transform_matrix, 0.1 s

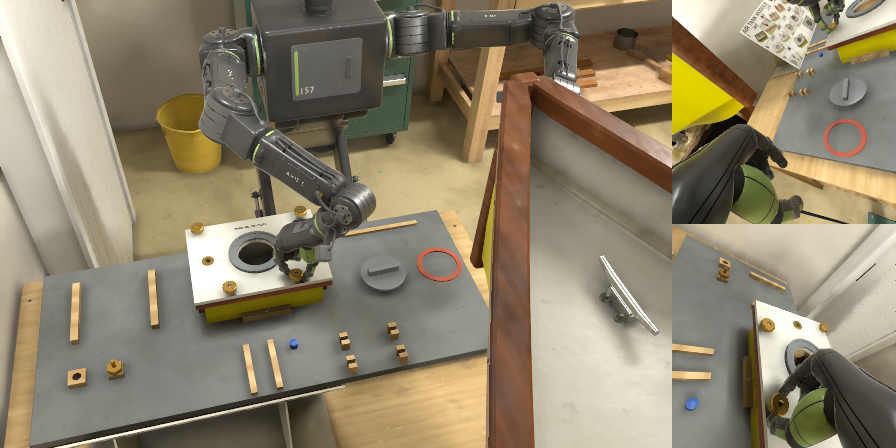R 538 -166 132, 0 0 -100, -54 -84 0, 12, tips 15 28 124, 15 64 125, 7 45 63, -10 42 56, -22 42 51. L 498 296 191, 1 0 -100, -68 73 -1, 22, tips 15 -21 124, 15 -73 125, 7 -43 74, -10 -40 66, -21 -39 60. Base. Camera 1373 -309 1095, -69 18 -70, 25 97 1
right matrix: 0.844 -0.537 0.003 0.538 -0.537 -0.844 -0.003 -0.166 0.004 0.001 -1.000 0.132; gripper: 0.012; thumb: 0.015 0.028 0.124; index: 0.015 0.064 0.125; middle: 0.007 0.045 0.063; ring: -0.010 0.042 0.056; little: -0.022 0.042 0.051
left matrix: -0.729 -0.685 0.008 0.498 -0.685 0.729 -0.003 0.296 -0.003 -0.008 -1.000 0.191; gripper: 0.022; thumb: 0.015 -0.021 0.124; index: 0.015 -0.073 0.125; middle: 0.007 -0.043 0.074; ring: -0.010 -0.040 0.066; little: -0.021 -0.039 0.060
base: 0.000 0.000 0.000

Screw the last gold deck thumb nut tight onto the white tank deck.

right matrix: 0.983 -0.182 0.003 0.538 -0.182 -0.983 -0.003 -0.168 0.003 0.003 -1.000 0.132; gripper: 0.016; thumb: 0.014 0.026 0.124; index: 0.015 0.066 0.125
left matrix: -0.729 -0.685 0.008 0.497 -0.685 0.729 -0.002 0.296 -0.005 -0.007 -1.000 0.191; thumb: 0.015 -0.020 0.124; ring: -0.010 -0.041 0.065
